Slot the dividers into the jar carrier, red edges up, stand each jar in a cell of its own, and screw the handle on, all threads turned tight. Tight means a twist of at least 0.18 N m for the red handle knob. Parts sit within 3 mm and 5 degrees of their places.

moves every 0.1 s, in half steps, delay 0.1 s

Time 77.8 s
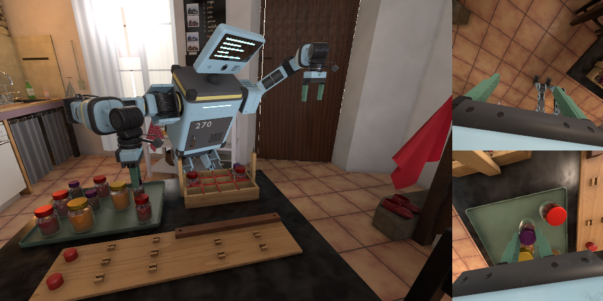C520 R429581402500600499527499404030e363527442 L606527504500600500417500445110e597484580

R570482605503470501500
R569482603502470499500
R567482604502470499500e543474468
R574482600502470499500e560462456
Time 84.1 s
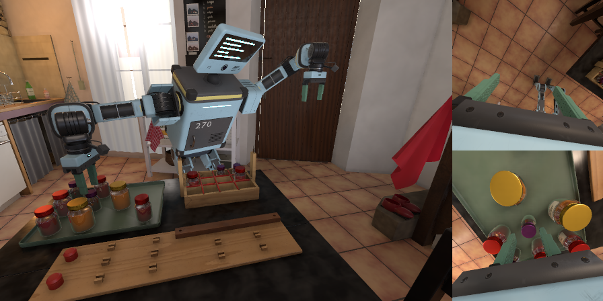C520 R388584397500600500504500400047e349535462 L606527504500600500417500445110e597484580

R502510496
R503520493
R502526496
R502524499500500500460
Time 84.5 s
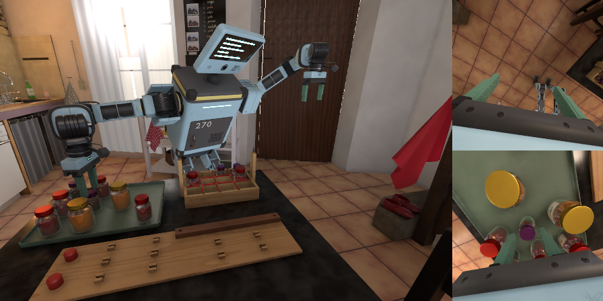C520 R389587396500600500504500400047e349535462 L606527504500600500417500445110e597484580

R500512500498500501460
R500504500500500500460
hold
R500498500
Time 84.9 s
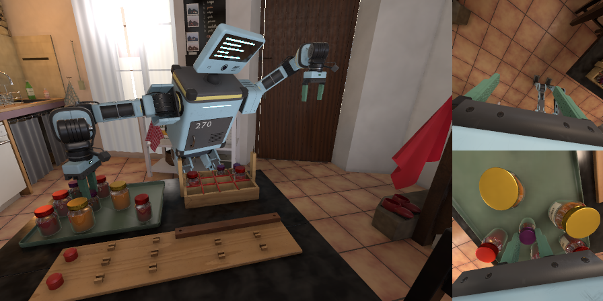C520 R389590396500600500504500400030e349535462 L606527504500600500417500445110e597484580

R500478500
R500452500
R503420501
R507396503
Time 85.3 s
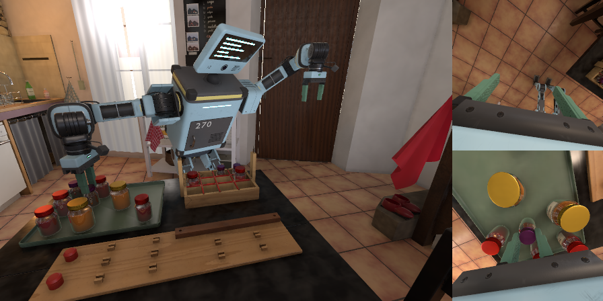C520 R389583396500600500504500400030e349535461 L606527503500600500417500445110e597484580

R525392512500498500500
R547406526500496500500
R573440542500480500500
R591476554500464500500
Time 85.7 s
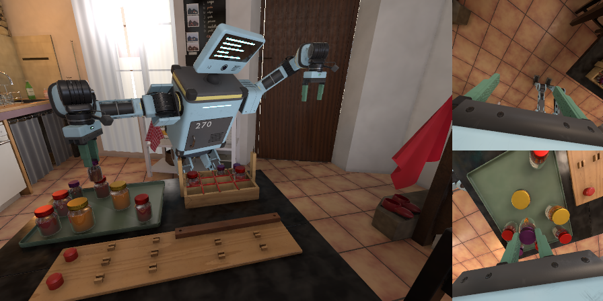C520 R396561400500600499508499400030e351532458 L606527503500600500417500445110e597484580

R600502560502460499500
R603514560502464499500
R603518560502468499500
R603518560502468499500
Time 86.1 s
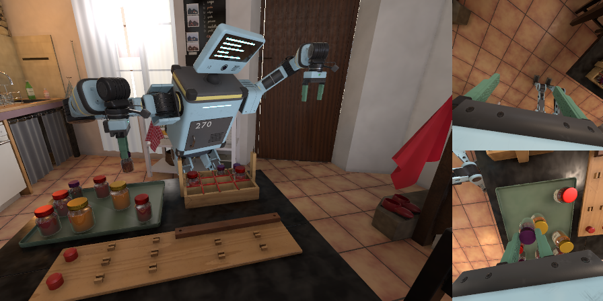C520 R417562413499600499535500406030e354529453 L606527504500600501417500445110e597484580

R604518562502468499500
R605518561502468499500e552474445
R606518558501464497500e566468440
R606518555499460498500
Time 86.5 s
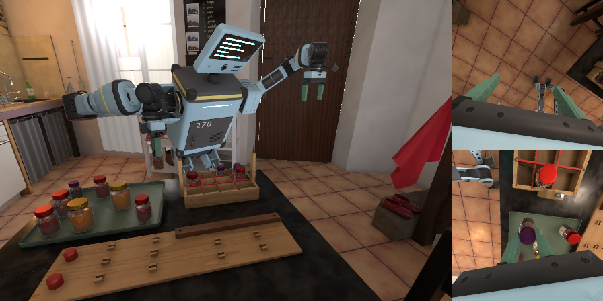C520 R439566427499600500557500418030e363525442 L606526504500600500417500445110e597484580

R610518550500464500500
R613518543502472499500
R614520535502474499500e615472442
R609518527501474497500
